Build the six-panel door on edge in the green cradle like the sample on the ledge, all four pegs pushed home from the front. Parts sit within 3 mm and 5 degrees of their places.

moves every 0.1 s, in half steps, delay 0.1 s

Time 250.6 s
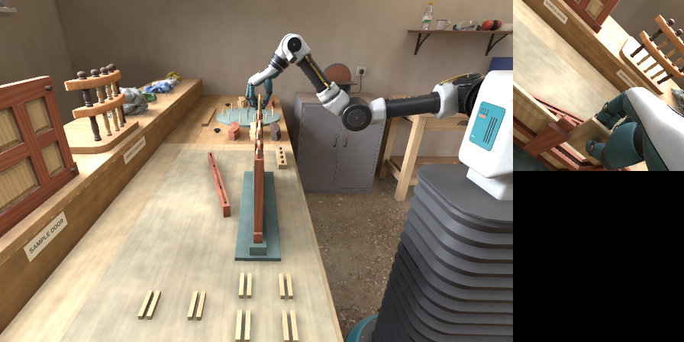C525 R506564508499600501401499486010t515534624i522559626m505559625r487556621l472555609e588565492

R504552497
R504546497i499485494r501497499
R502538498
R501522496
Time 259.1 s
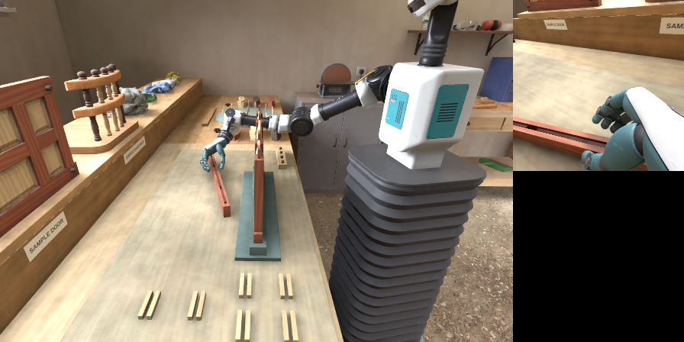C525 R460631524519570432404500473040t515519625i521574626m504575625r487575622l472577609e551587545

R518512469
R522524458t500504499i500497499m500499499r500496500l500496500
R518526459t501511498i500493499m500497499
R512520470t500505500i500497500m500499500r500497500
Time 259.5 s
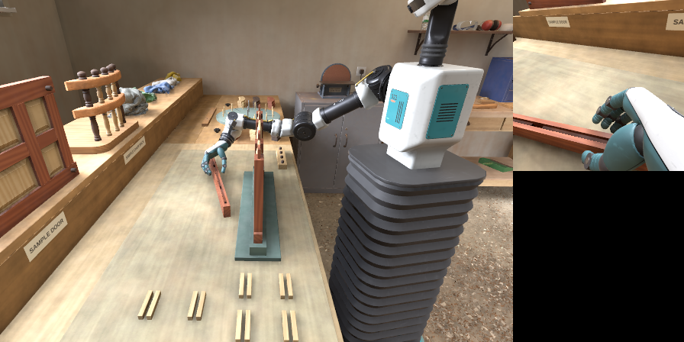C525 R463634519519571432404500473039t515520624i521573626m504574625r487574622l472576609e555592544

R506508487t501509499i500495500m500498500
R504500497t499496501i500502500m500498500
Rm500498500
Rt499507501i500490500m500489500r500488500l500488500
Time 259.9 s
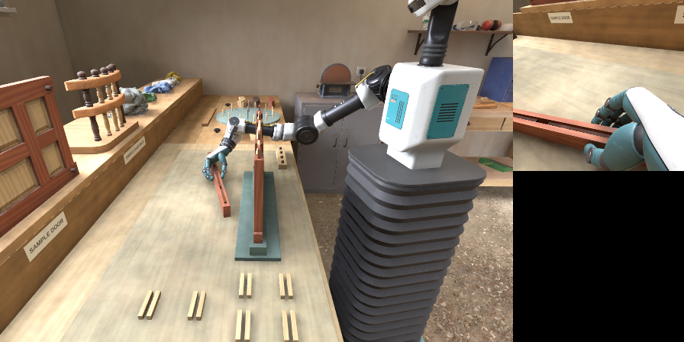C525 R464637516519570432404500473028t516527624i521569625m504572625r487571622l472573609e556594542

Ri500489500m500489500
Rt500508500m500489500l500492500
R504496497t501504498i500500499m500502500r501498499l501500500
Rt502514495i499498498m501503499r500501499l501502500
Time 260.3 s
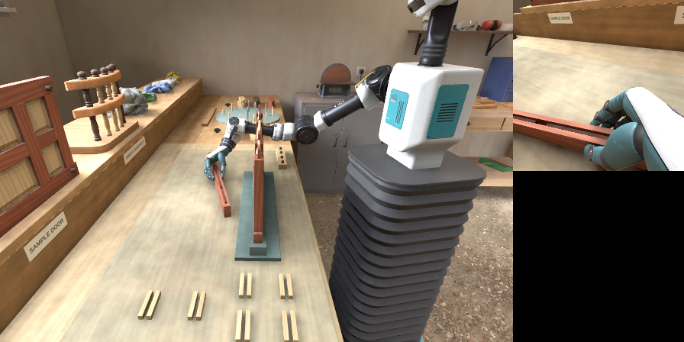C525 R464637516519570432404500473020t515528626i521563626m504563626r487563622l472563609e556594542

Rt502522492i499495497m501501498l500501500
R502494498500498502500t501519493i499492497m500498498r500497499
R502490498499494508500t501518494i500487496m500494498
R502482498497492509500l501499500
